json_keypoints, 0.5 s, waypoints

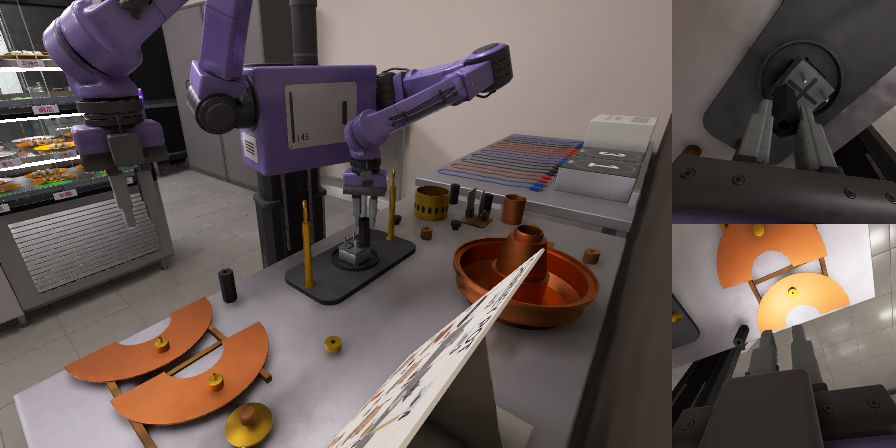R 380 -440 272, 1 0 -100, 10 -100 0, 18. L 294 12 117, 0 0 -100, -71 -71 0, 25. Base. Camera 906 -436 455, -78 47 -41, 52 85 -2
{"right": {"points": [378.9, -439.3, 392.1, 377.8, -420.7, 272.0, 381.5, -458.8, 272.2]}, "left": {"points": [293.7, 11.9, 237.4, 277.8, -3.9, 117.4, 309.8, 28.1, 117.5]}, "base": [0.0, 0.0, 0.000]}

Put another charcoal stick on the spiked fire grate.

{"right": {"points": [379.3, -439.6, 391.9, 377.7, -420.9, 271.8, 381.9, -458.9, 271.9]}, "left": {"points": [293.9, 12.5, 238.1, 271.9, -8.6, 118.1, 315.0, 33.6, 118.0]}, "base": [0.2, 0.0, 0.000]}
